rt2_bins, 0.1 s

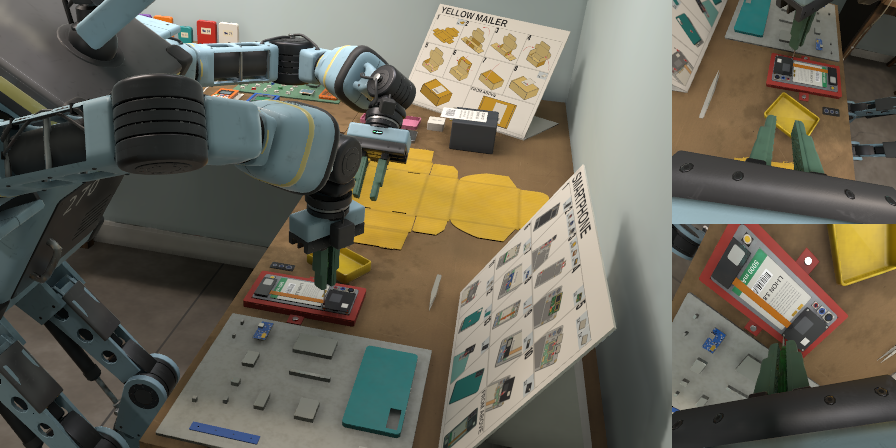R 512 -33 72, 0 -1 -100, 59 81 0, 8. L 529 180 127, -4 -72 -70, -100 6 0, 20. Base. Camera 728 -940 676, -19 86 -48, 97 24 4

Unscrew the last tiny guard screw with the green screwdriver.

0 128 128 128 128 128 173 255 128 128 128 128 128 128 208 128 128 128
